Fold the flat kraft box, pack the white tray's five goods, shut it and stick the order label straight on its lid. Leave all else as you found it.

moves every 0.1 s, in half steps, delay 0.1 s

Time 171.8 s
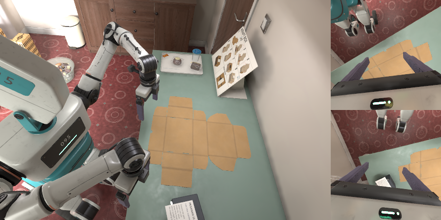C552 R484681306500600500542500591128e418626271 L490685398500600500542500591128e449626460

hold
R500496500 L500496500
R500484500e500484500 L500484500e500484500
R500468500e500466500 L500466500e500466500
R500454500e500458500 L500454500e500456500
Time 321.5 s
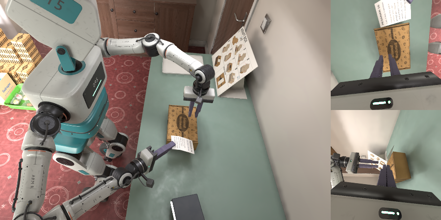C552 R520695358574520564485598487000e412666270 L544693396499600500400499508020e493631450

R507498591501508498500
R510502596503510497500
R507506591503508497500
R504514577 L496500500500498500500
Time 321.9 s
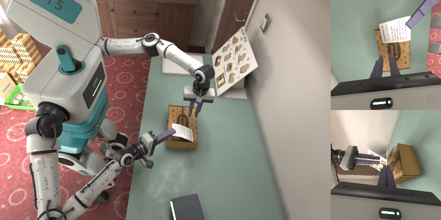C552 R521696377577519560485598488000e419690280 L545693396499600500400499508020e493631450

R503522559501502498500 L489500500499496497500
R500518534
R499506513501500498500
R500502500
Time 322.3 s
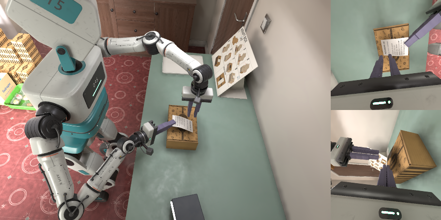C552 R522699390579518559486598489000e423703292 L543693396500600500400500506020e493631452

hold
L498502499
R500506500 L497518492
R500516500 L494534483
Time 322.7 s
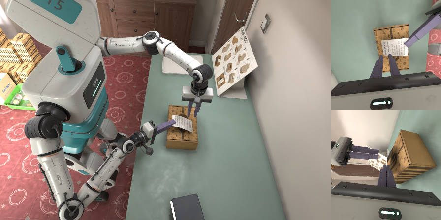C552 R522699390579517559486599490000e423703292 L543693396500600500400500506020e493631452

R500520500 L493542480
R497518501 L494544483
R497518501 L494546487
R500516500 L496546494
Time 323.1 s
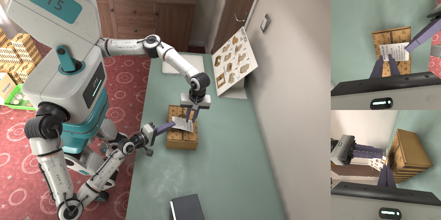C552 R522703390579517559486599490000e421705293 L542702392500600500400500506020e494635450

R500510500 L499540497
R499504502 L502530501
L500516500
hold
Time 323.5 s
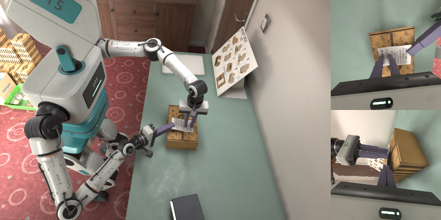C552 R521706390579517559486598490000e420706294 L541709391500600500400500506021e495638450

hold
R499498502500500500510
R499498502500500500508
hold
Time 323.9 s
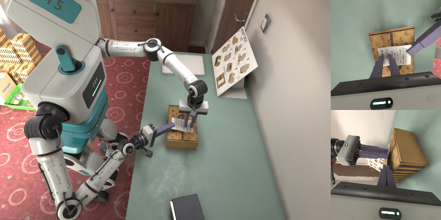C552 R521706390579517558486598490000e420706294 L541709391500600499400500506021e495639451

R500498500
L502512501
hold
R503502499500498500497
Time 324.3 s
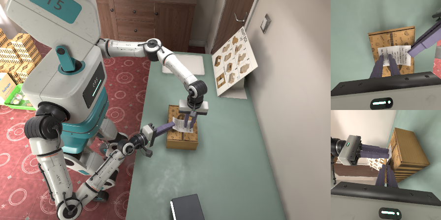C552 R521705390579517559486598490007e420706294 L541710391500600499400500506020e495639451

hold
R504492500499500497504
hold
hold
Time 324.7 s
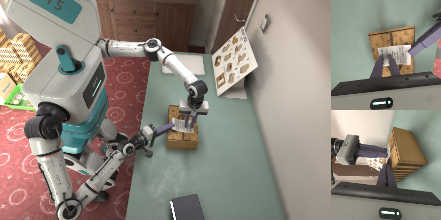C552 R521706390579519559484598489003e420705293 L542710391501600499400501506020e495639450

hold
hold
hold
hold
